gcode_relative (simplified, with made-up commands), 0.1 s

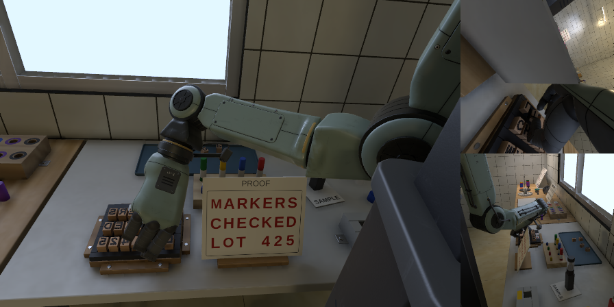R 77 395 40, -10 39 -92, -97 -25 -1, 9, tips 22 36 128, 23 77 131, 8 52 89, -13 49 80. Base. Camera -239 199 470, 83 14 -54, 22 -97 8

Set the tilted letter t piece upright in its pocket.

G91 G1 X0.0 Y0.0 Z0.0 A0.0 B0.0 C0.0 S9.6
